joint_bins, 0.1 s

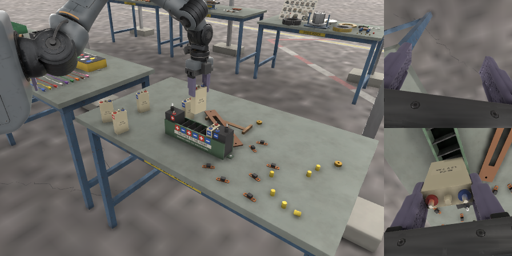R joints 139 34 81 107 56 30 -82, 62 -695 239, 0 0 -100, 30 -95 0, 58. L joints 45 -20 -23 66 6 -115 24, 578 -52 148, 0 0 -100, 0 100 0, 94. Torso joints 394. Base. Camera -808 -280 660, 78 -35 -52, -40 -91 1

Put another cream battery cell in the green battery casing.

129 134 126 124 129 127 122 129 128 128 128 128 128 128 128 255 128 128 128 128
